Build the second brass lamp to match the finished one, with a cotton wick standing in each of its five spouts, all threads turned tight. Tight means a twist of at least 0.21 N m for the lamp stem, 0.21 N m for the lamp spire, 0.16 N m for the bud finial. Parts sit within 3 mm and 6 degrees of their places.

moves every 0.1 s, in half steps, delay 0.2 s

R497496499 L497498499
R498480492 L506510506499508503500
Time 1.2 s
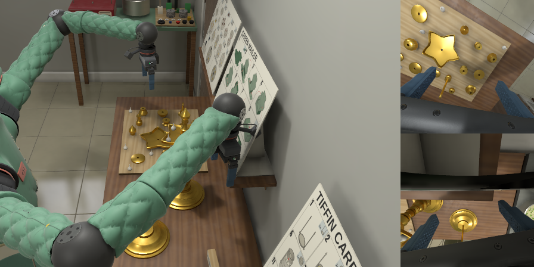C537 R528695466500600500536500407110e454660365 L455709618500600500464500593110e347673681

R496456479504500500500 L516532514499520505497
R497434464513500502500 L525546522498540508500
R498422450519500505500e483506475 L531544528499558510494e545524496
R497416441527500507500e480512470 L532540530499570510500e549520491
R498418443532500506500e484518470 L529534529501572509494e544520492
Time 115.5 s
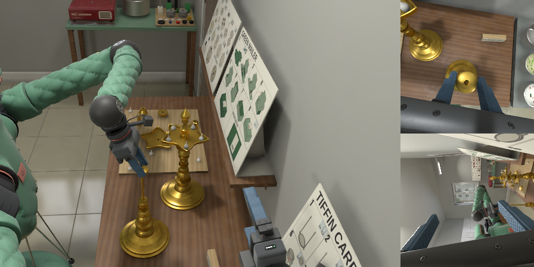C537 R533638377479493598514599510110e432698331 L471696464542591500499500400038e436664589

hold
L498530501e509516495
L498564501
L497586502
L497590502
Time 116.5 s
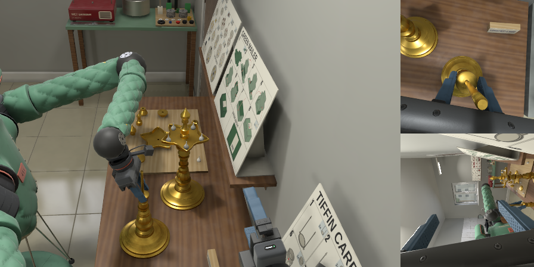C537 R533638377479493598514599510110e432698331 L471723464542591500499500400038e440676590

hold
hold
L497498502500500500515
hold
hold
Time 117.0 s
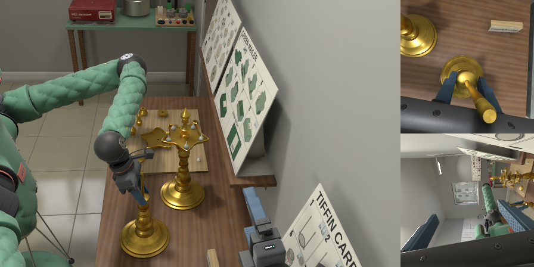C537 R533638377479493598514599510110e432698331 L471724464542591500499500400038e441678590

hold
L497496499
hold
hold
hold
L472484512
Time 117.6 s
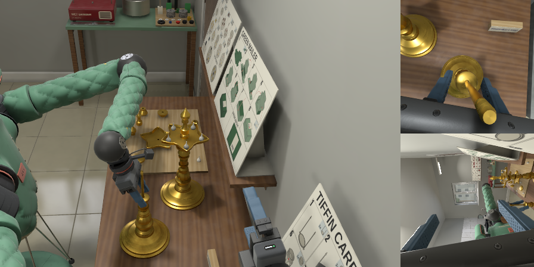C537 R533638377479493598514599510110e432698331 L471724464542591500499500400053e441678590

L449472524
L442472552
L446480580e474492569
L459490598
L469496603
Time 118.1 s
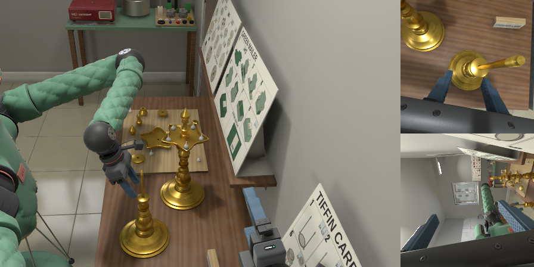C537 R533638377479493598514598510110e432698331 L462720471542591499499500400053e439676596

L478502605
L480504606
L482506605
L485506605
L489506608
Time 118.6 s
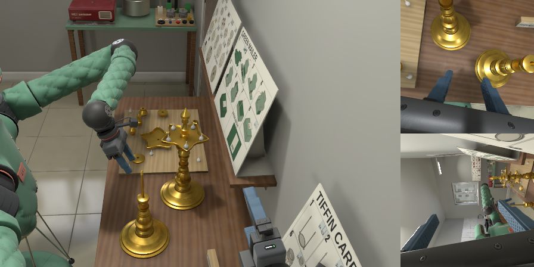C537 R533638377479493598514599510110e432698331 L455721501542591499499499400053e425679627

L489504605502500499503e437526588
L491506604e431526587
L490506602
L493506607
L494506605
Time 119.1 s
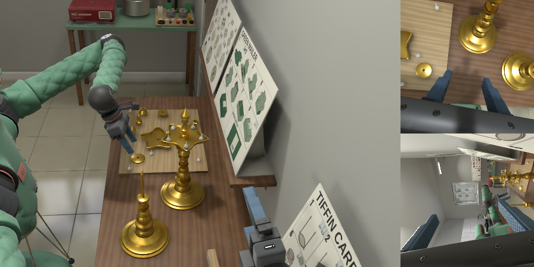C537 R533638377479493598514599510110e432698331 L452723527543590500499500400056e410685648

L495508606
L495510604
L495510604e413534560
L497510603500500500503e410530555
L497512603e409532551
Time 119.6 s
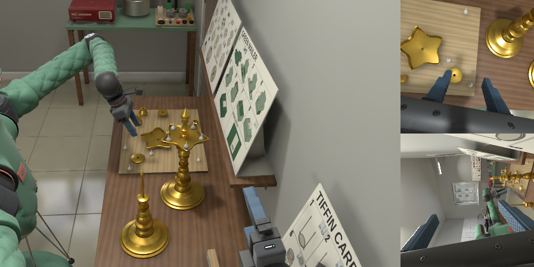C537 R533638377479493598514599510110e432698331 L451726559543590500499500400056e380696674

L496514605
L498516604
L496518605
L496518601
L496522601e419524521
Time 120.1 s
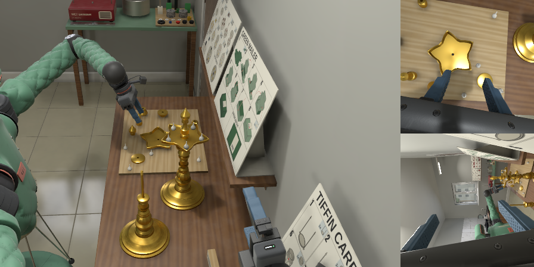C537 R533638377479493598514599510110e432698331 L451731587543591499499500400059e353705686

L495526604
L494524602
L492528601
L490530600
L488534599
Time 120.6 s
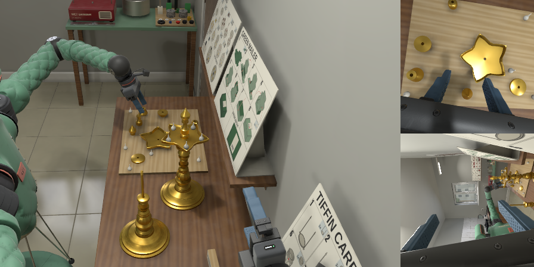C537 R533638377479493598514599510110e432698331 L450738614542591499499500400059e329712691

L487536597e434514503
L484544592e437510501
L483546583
L485546563
L489540540
